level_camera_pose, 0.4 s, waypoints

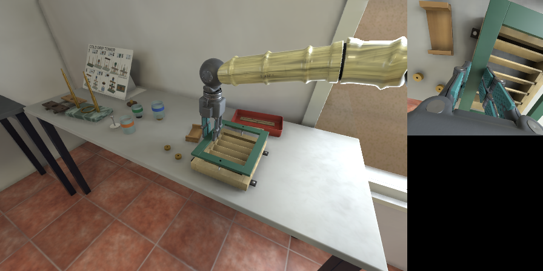R 30 412 582, 0 100 0, 88 0 -48, 28. Base. Camera 498, 0 59 81, 100 0 0
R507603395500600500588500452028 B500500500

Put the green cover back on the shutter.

R507604395500600500588500452017
